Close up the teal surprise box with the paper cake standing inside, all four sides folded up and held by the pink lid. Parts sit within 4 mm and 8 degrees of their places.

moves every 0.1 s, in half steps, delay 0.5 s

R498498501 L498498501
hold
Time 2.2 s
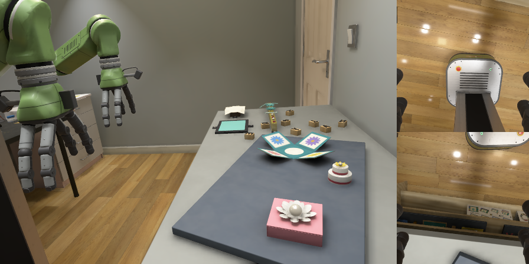C519 R431549358500600500502500600126t518426647i518574647m482574647r482426647e361513374 L432549447500600500497500400126t518574647i518426647m482426647r482574647e362505472

Re502508499 L498500501
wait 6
B504500501
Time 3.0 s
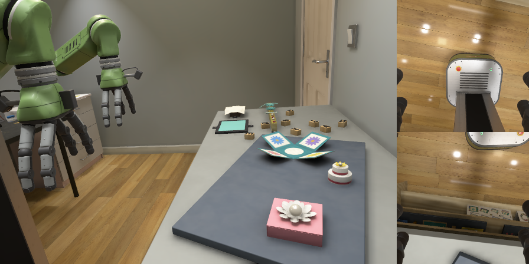C519 R431549358500600500502500600126t518426647i518574647m482574647r482426647e361514374 L432549447500600500498500400126t518574647i518426647m482426647r482574647e362505472

B511500502
B520501503
B529502504
B537502506
B543502507
B548502508
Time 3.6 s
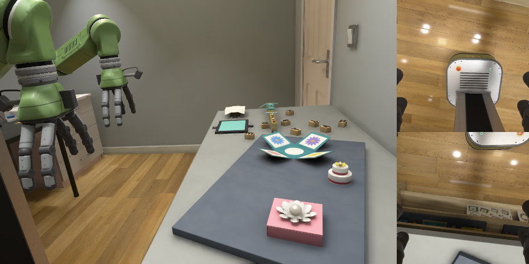C519 R432549358500600500502500600126t518426647i518574647m482574647r482426647e362514374 L433549447500600500498500400126t518574647i518426647m482426647r482574647e363505472

B553503509
B557503510
B560503510
L501500502 B561503510
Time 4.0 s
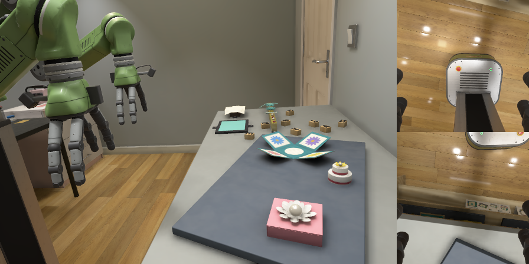C519 R446549360500600500501500600126t518426647i518574647m482574647r482426647e373514374 L445549449500600500499500400126t518574647i518426647m482426647r482574647e373505473

B562503510
B561503510
B559502509
B555502509
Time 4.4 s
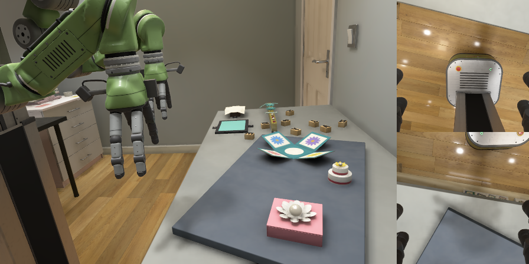C519 R470549363500600500498500600126t518426647i518574647m482574647r482426647e396514376 L467549452500600500502500400126t518574647i518426647m482426647r482574647e393505475

B551502508
B546502508
B539502506
B532502505
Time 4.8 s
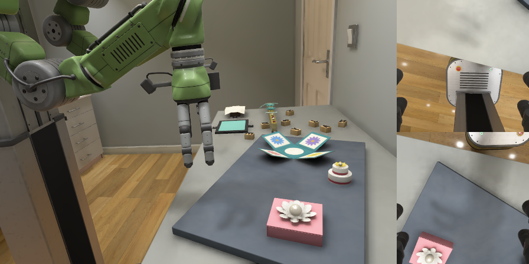C519 R498549368500600500495500600126t518426647i518574647m482574647r482426647e423514378 L492549457499600500505500400126t518574647i518426647m482426647r482574647e418505477

B524501504
R494498500 B516501503
B507500501
hold
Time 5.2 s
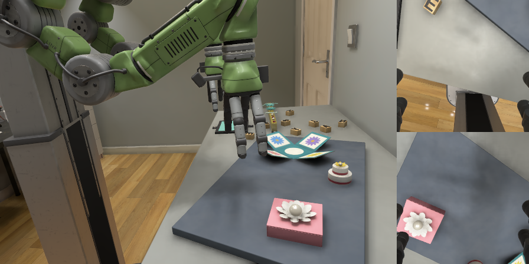C519 R520549372500600500493500600126t518426647i518574647m482574647r482426647e446514381 L512549461499600500507500400126t518574647i518426647m482426647r482574647e438505479

hold
hold
hold
hold
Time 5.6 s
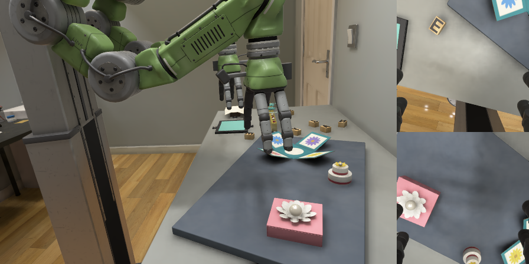C519 R530549375500600500492500600126t518426647i518574647m482574647r482426647e457514383 L521549463499600500508500400126t518574647i518426647m482426647r482574647e448505481

hold
hold
hold
hold
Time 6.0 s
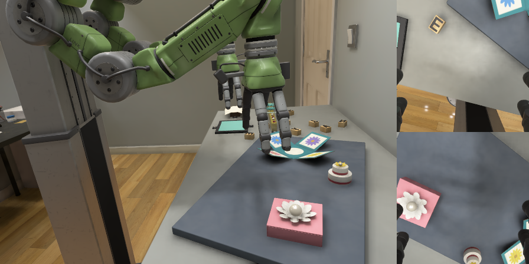C519 R529549374500600500492500600126t518426647i518574647m482574647r482426647e457514383 L520549463500600500508500400126t518574647i518426647m482426647r482574647e448505481

R507502502500490500500t500504500i500496500m500496500r500504500 L507500502500490500500t500495500i500505500m500505500r500495500
R520506502500480500500t500510500i500490500m500490500r500510500e518496498 L520502504500478500500t500490500i500510500m500510500r500490500
R531508504500472500500t500512500i500489500m500489500r500511500e525490498 L530502507500470500500t500488500i500512500m500512500r500488500
R535510503500468500500t500510500i500489500m500489500r500511500e527488497 L534502507500466500500t500498501i500503501m500503501r500497501
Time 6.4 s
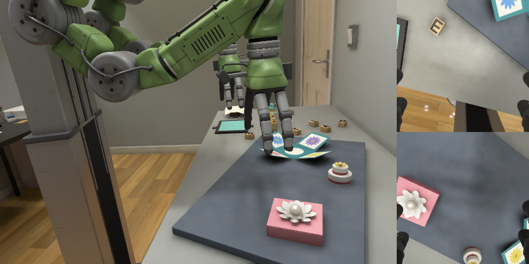C519 R530549374500600500492500600126t518426647i518574647m482574647r482426647e458514383 L521549463499600500508500400126t518574647i518426647m482426647r482574647e449505481

R537510504499464498500t500507500i500489500m500489500r500511500e529492499 L535504509500462500500t500496501i500508502m500508502r500492502
R535510505499464498500t500505500i500489500m500489500r500511500 L535504509499460498500t500501500i500502500m500502500r500498500
R535510505501462497500t500505500i500489500m500489500r500511500 L534502507501460497500t500499499i500502499m500502499r500498499
R535510505502462499500t500506500i500489500m500489500r500511500 L536502507502460499500t500500499i500496499m500496499r500504499
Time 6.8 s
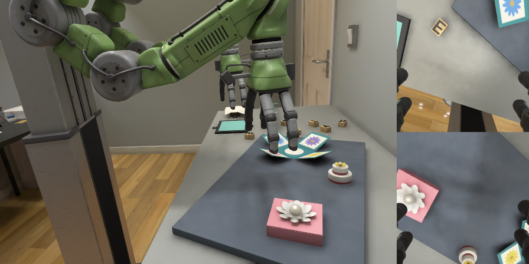C519 R532550375500600500483500599117t518433647i518566647m482566647r482433647e460513382 L523550463499600500518500402117t518567647i518434647m482434647r482566647e451506480

R537510504500464500500t500507500i500489500m500489500r500511500 L537502509500460500500t500496500i500503500m500503500r500497500
R537510504499464498500t500508500i500490500m500490500r500510500 L537502509499462498500t500498499i500500499m500500499r500500499
R537510504499462498500t500509500i500496500m500496500r500504500 L537502509499462498500t500497500i500504500m500504500r500496500
R535510505499462498500t500509500i500496500m500496500r500504500 L536502507499460498500t500501499i500499499m500499499r500501499
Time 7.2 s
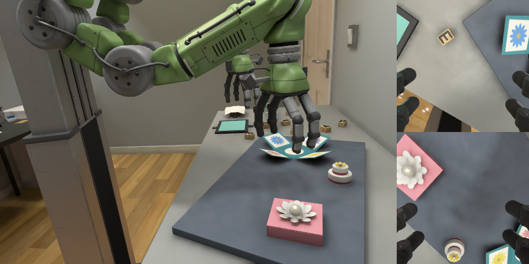C519 R540552376500600500458500591094t518443647i518553647m482553647r482447647e466512382 L531551465499600500544500410107t518563648i518440648m482440648r482560648e457507479

R535508505501464497500t500509500 L535502509499460498500t500501500
R535510505501464497500t500500499i500493499m500493499r500507499 L535502509502460499500t500501500
R537510504500462500500t500501500i500499500m500499500r500501500 L537502509502460499500i500499500m500499500r500501500
R537510504500462500500t500502500i500498500m500498500r500503500 L536504507499460498500
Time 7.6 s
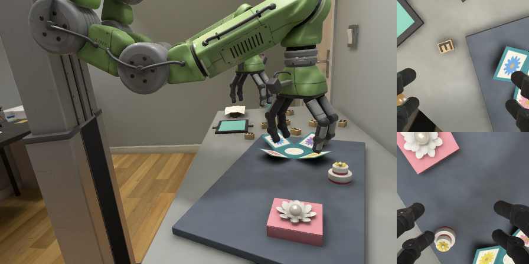C519 R548555376499600500435499576073t518452647i518541647m482541647r482459647e473511382 L539551467499600500568500426104t518560647i518440647m482440647r482560647e465508478

R537510504499464498500i500502500m500502500r500498500 L537504509499462498500
R537510504501464497500 L535502509500462500500
R535510505499464498500 L534500507500462500500
R533508504499466498500 L532502506499464498500
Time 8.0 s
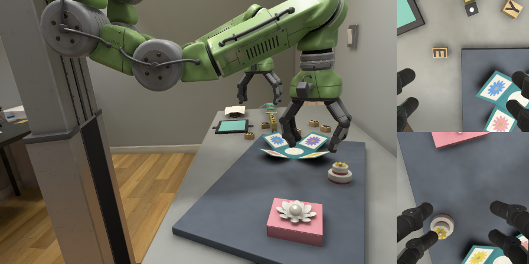C519 R556558377500600500417500556062t518459647i518537647m482537647r482463647e480510382 L547552468499600500586501449106t518561646i518440646m482440646r482560646e473509478

R529506505499470498500 L528502507501468497500
R522506503502476499500 L523500507501474497500
R511502502500486500500 L514500504500484500500
R502500499499494498500
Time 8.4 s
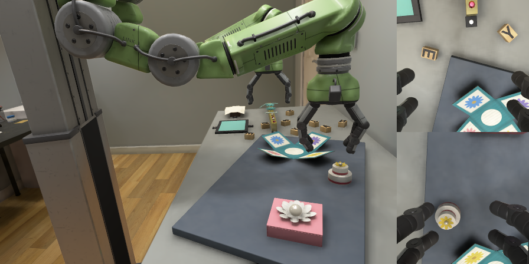C519 R565560378499600501405499532060t518462647i518538647m482538647r482462647e487509381 L555553470499600500597501475106t518561646i518439647m482439647r482561647e480510478

hold
hold
hold
hold
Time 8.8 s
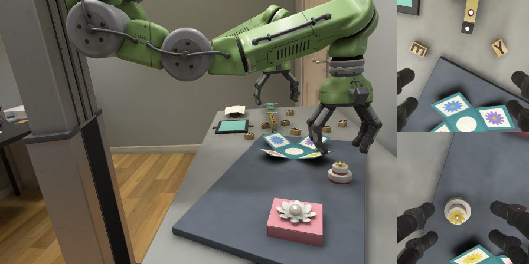C519 R571562379499600501401499512060t518462647i518538647m482538647r482462647e494507382 L561554471500600501600500496106t518561646i518439647m482439647r482561647e486509478

L496498501
R496498501
hold
hold
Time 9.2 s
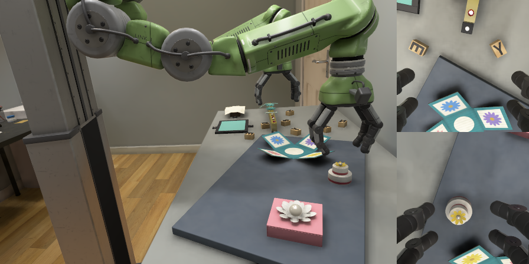C519 R571562379500600500401500511060t518462647i518538647m482538647r482462647e494507382 L562554471499600500600501498106t518561646i518439647m482439647r482561647e487509478

hold
R506518511
R511540521
R511560521501500502500
R507568515
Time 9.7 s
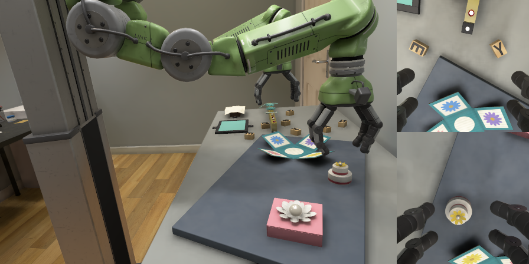C519 R571562379500600500401500511060t518462647i518538647m482538647r482462647e493507382 L561554471499600500600501497106t518561646i518439647m482439647r482561647e487509478

R501564510
R497554505
R497530503
hold
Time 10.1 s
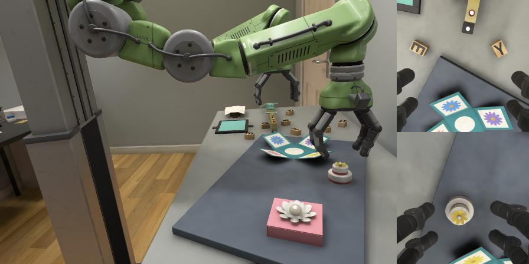C519 R572566381500600500401500511060t518462647i518538647m482538647r482462647e495508382 L561554471500600500600500497106t518561646i518439647m482439647r482561647e487509478

R498498501
hold
Rt500503500i500497500m500497500r500503500
Rt500509500i500492500m500492500r500508500
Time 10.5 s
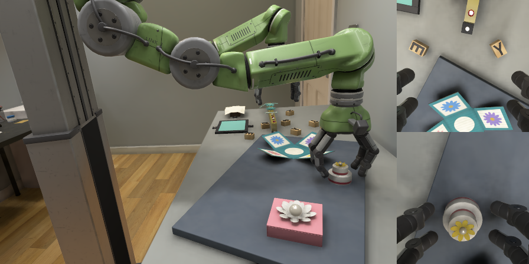C519 R573579383499600500401499511060t518462647i518538647m482538647r482462647e496512383 L561554471499600500600501497106t518561646i518439647m482439647r482561647e487509478

Rt500512500i500488500m500488500r500512500
Rt500512500i500488500m500488500r500512500
Rt500511500i500488500m500488500r500512500
Rt500504499i500495499m500495499r500505499
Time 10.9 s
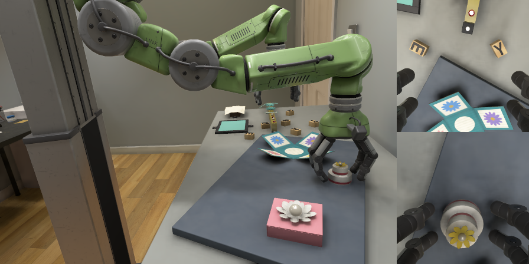C519 R573581383499600500401499511060t518462647i518538647m482538647r482462647e496512383 L561554471499600500600501497106t518561646i518439647m482439647r482561647e487509478

Rt500507497i500491497m500491497r500509497
Rt500510496i500487495m500486495r500513495
Ri500488496m500487496
Rt500508498
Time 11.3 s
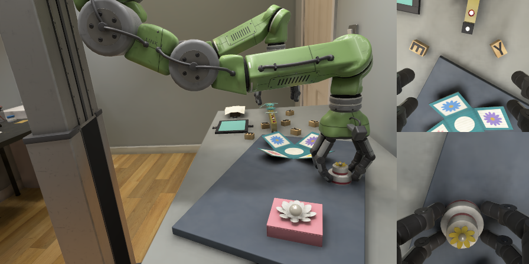C519 R573581383499600500401499511035t518475647i518526647m482526647r482474647e496512383 L561554471499600500600501497106t518561646i518439647m482439647r482561647e487509478

Rr500511497
hold
hold
R498478501500498500500 L495502497498496501500
R497456503500494500500 L494504496496494501500
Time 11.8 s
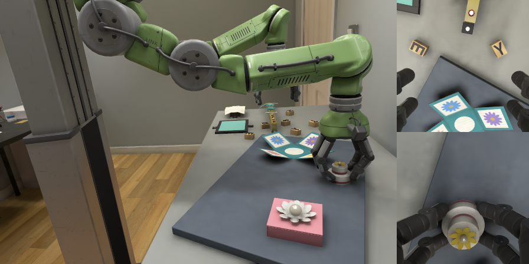C519 R573581383499600500401499511028t519478646i518523646m482523646r482477646e496512383 L561554471499600500600501497106t518561646i518439647m482439647r482561647e487509478

R496430514499486498500 L494508494494490502500
R491422528500480500500 L495508491492488503500
R486436558500476500500 L492510490491486503500
R479464583501474502500 L492512490491486503500
R476486599501472502500 L495512491492488503500
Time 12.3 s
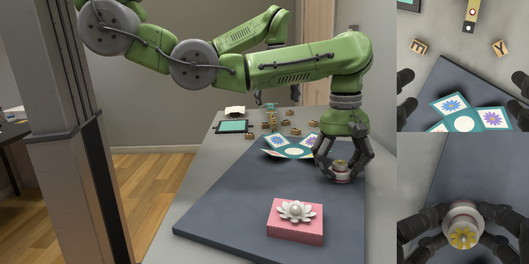C519 R573578383499600500401499510028t519479646i518522646m482523646r482478646e496512383 L561554471499600499600501499106t518561646i518439647m482439647r482561647e487509478

R476494603500472500500 L495512491492488503500
R476498603500474500500 L494510489491486503500
R474500599500474500500 L492510488491486503500
R476508597500472500500 L492510490492488503500
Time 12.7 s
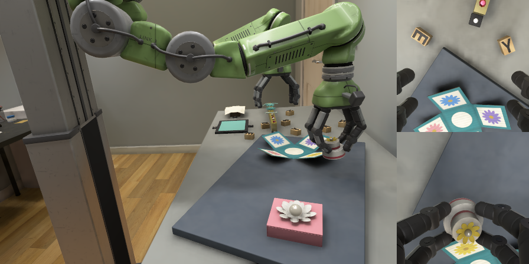C519 R571565391500600500400500496025t519480646i518521645m482521646r482479645e494508385 L560556469497600494600503508106t518561646i518439647m482439647r482561647e487511478

R477516588502474499500 L492510490492488503500
R484528560503480501500 L495508491492490503500
R491536528503484501500 L496508493494492502500
R496526508 L496504495496494501500
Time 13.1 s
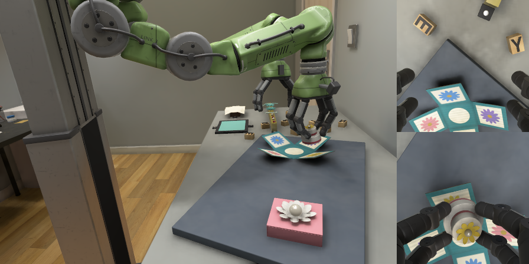C519 R567564413500600500403500476025t519480646i518521645m482521646r482479645e492508392 L559559466496599487598507517106t518561646i518439647m482439647r482561647e486512479

R496510501
hold
hold
hold
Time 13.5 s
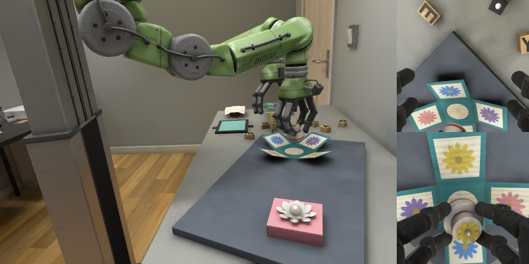C519 R563568428499600500408499460025t519480646i518521645m482521646r482479645e492509399 L558561464495598482597510524106t518561646i518439647m482439647r482561647e486514479

hold
R500508500496500506500
R502516499494500513500
R504520501493500517500
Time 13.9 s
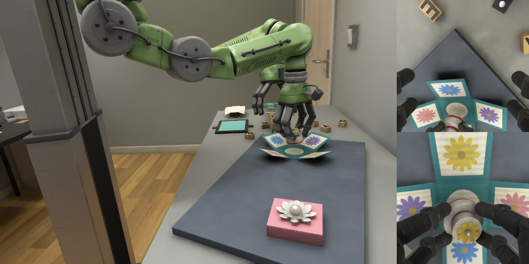C519 R563571429499600500409499458025t519480646i518521645m482521646r482479645e492510399 L558562464495598481596510526106t518561646i518439647m482439647r482561647e485515480

R504522501494500519500
R503518501494500515500
R498514501495500510500
R496512499
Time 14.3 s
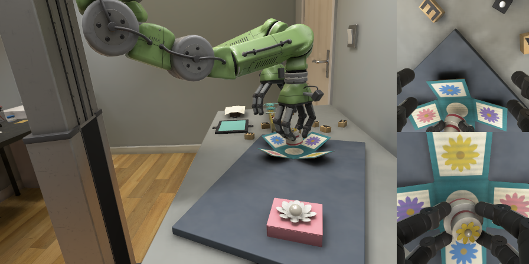C519 R563572429496600499409496458025t519480646i518521645m482521646r482479645e493510400 L558562464495598481596510526106t518561646i518439647m482439647r482561647e485515480

R497510499
hold
hold
hold
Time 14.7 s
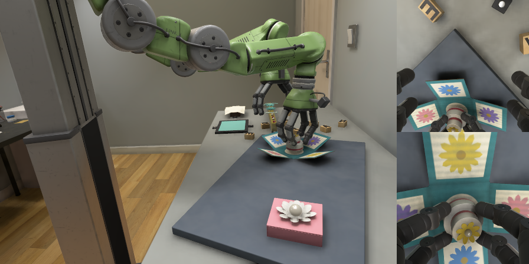C519 R564577429484599494411483459025t519480646i518521645m482521646r482479645e501505403 L558562464495598481596510526106t518561646i518439647m482439647r482561647e485515480

Rt499506498i501491498m501490497r501509498 Lt500491502i500506501m500499500r500501500
Ri501491498m501490497r501509498
Ri501491498m501490497r501509498 Lt500491501i500506501m500499500r500501500
Ri501491497m501489496r501508497 Lt500491501i500506501m500499500
Ri501491497m501489496r501508498 Lt500491501i500506501
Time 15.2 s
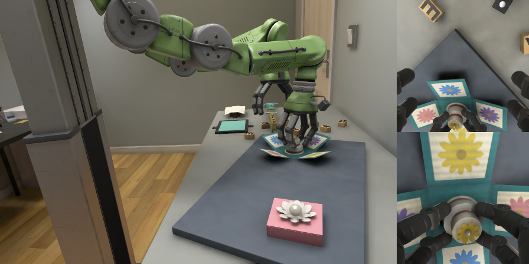C519 R563578429483598493411482459025t519480646i518521645m482521646r482479645e503505404 L558562464495598481596510526106t518561646i518439647m482439647r482561647e485515480

Ri501490497m501489496r501508498 Lt500491501i500506501
Ri501491497m501489496r501508498 Lt500491500i500506500
Ri501491497m501489496r501508498 Lt500491500i500506500
Ri501491497m501489496r501508498 Lt500491500i500506500
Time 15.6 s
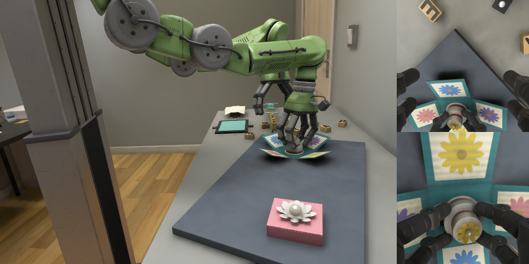C519 R563578429483598493411482459025t519481646i518521646m482521646r482480646e503505404 L558562464495598481596510526091t518552648i518445647m482438647r482562647e485515480

Ri501491497m501489496r501508498 Lt500491499i500506500
Ri501491497m501489496r501508498 Lt500492499i500505500
Ri501491497m501489496r501508498 Lt500493500i500505500
Rt499504498i501493497m501492497r501506498 Lt500495500
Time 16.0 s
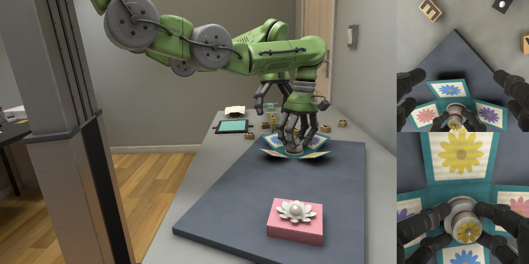C519 R563578429483598493411482459025t519480646i518521646m482521646r482480645e503505404 L558562464495598481596510526072t518540649i518452648m482438647r482562647e485515480

R497500499t500501499i500498499m500497499r500502499 L503502495502502499500t500495500i500504500
Rt500499500i500501500m500501500r500499500 L507504489502504499500t500495500i500503501
Rt500499500i500501500m500502500r500499500 L510506486504504499500t500495500i500503501
Rt500498500i500502500m500502500r500498500 L513506483504504499500t500494500i500503501
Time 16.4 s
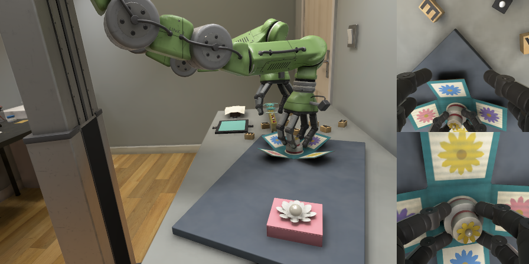C519 R563578429483598493411482459025t519480646i518521646m482521646r482480645e503505404 L558562464495598481596510526055t518529648i518458648m482438647r482562647e485515480

R497500499t500497500i500503500m500503500r500497500 L518510477506506498500t500494499i500504500
Rt500493500i500506500m500506500r500493500 L523512473505508496500t500494499i500505500
R497494499t500488501i500512501m500511501r500488501 L524514471507508496500t500494499i500505500
R498484501t500484501i500516501m500516501r500484501 L525514468508508497500t500494499i500504500
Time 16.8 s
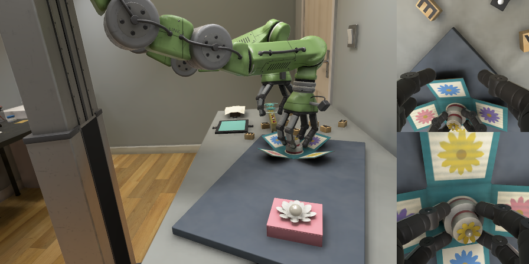C519 R563579429483598493411482459026t519480645i518522646m482522646r482479645e503505404 L559563463494598482596510524045t518523649i518462649m482438647r482562647e486514479

R497462499501504496500t500482501i500518501m500519501r500481501 L527514468508510497500t500494499i500504500
R494444496502510489500t500481500i500519500m500519500r500481500 L527514468507510496500t500495499i500504500
R478446480504518482500t500482500i500519500m500519500r500481500 L525514468507508496500i500504500
R461462460505522477500t499487500r500486500 L522512471505508496500t500499500i500504500
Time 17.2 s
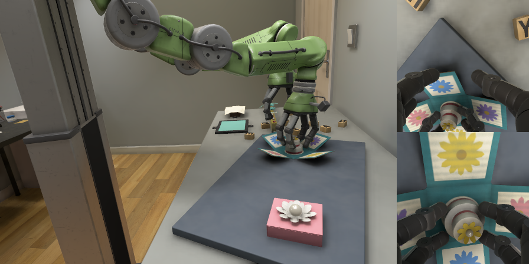C519 R563579429483598493411482459036t519474646i518526646m482526646r482474646e503505404 L564565458495599486598508520033t518516648i518467649m482438647r482562647e490513477

R445486443506524475500m500508499r500492500 L517508475506506498500i500504500
R440506434506526475500m500503499 L513508481506504498500i500504500
R444514439506522479500t500499500 L512506485503504497500i500505500
R457512453505518484500 L511506488501504497500i500505499
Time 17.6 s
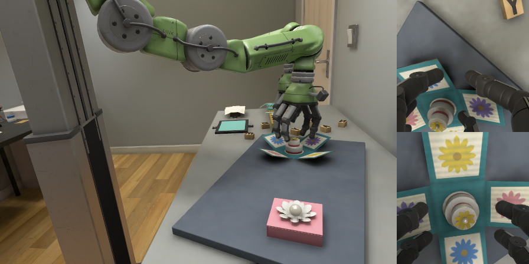C519 R563570429489599495408488463079t519452647i518547647m482548647r482453647e500505403 L570569452496600492599505514021t518509646i518471649m482438647r482562647e496511472

R477508474 Li500505499
R491504492 Li500505499
R498500501
Li500504500
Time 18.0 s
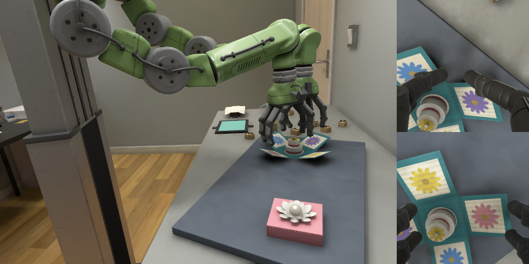C519 R553568417507600501402507479099t518442647i518557647m482558647r482442647e479514393 L574571447496600496599504510017t518508647i518476649m482438647r482562647e501508468

R496500501 L498500501i500504500
R496512499 L496510499i500504500
R498524501 L496522499i500505499
R501534502 L496532501i500505499
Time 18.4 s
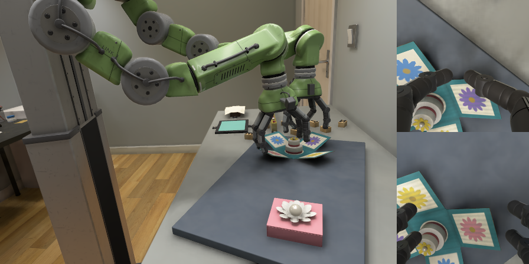C519 R549570412512599502402512485099t518442647i518557647m482558646r482442647e469518388 L575572446497600496600504509011t518508647i518481648m482438647r482562647e502506467

R503536503499502498500 L498534501i500505499
R511530507 L489530498i500504499
R516518509 L481516494
R517498507503504503500 L477496493493504498500
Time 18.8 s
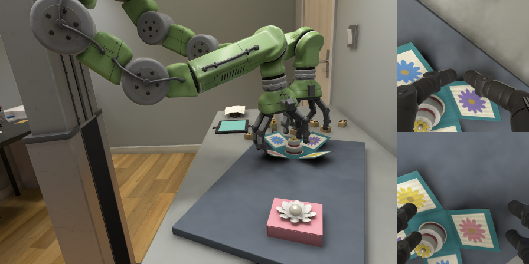C519 R549572412511599502402512485099t518442647i518557647m482558646r482442647e468518388 L575574446497600496600503509007t518508647i518486648m482438647r482562647e502507467

R514482504506510506500 L477480495487506498500
R514474504506512506500 L480472496485506499500
R516474505505512509500 L479472494485506501500
R520476504505512509500 L477476493485508501500
